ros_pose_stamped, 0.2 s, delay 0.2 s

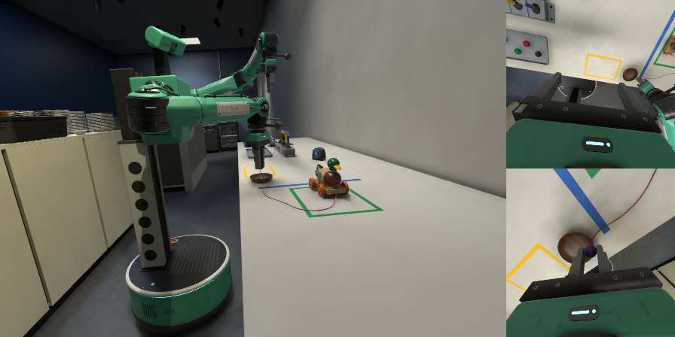R 469 -410 875, 0 -1 -100, -50 -87 1, 23. L 569 -102 1172, 0 0 -100, 0 -100 0, 110. Camera 398 -1280 1062, 5 97 -22, 100 -7 -7
right_pose: {position: {x: 0.4687, y: -0.4096, z: 0.8753}, orientation: {x: 0.967, y: -0.257, z: 0.000, w: 0.006}}
right_gripper: {position: 0.0233}
left_pose: {position: {x: 0.5691, y: -0.1021, z: 1.1717}, orientation: {x: -1.000, y: 0.000, z: 0.001, w: 0.001}}
left_gripper: {position: 0.1100}

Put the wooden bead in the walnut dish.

right_pose: {position: {x: 0.4727, y: -0.3709, z: 0.8676}, orientation: {x: 0.968, y: -0.253, z: -0.003, w: 0.002}}
right_gripper: {position: 0.0000}
left_pose: {position: {x: 0.5688, y: -0.1022, z: 1.1719}, orientation: {x: -1.000, y: 0.000, z: 0.000, w: 0.001}}
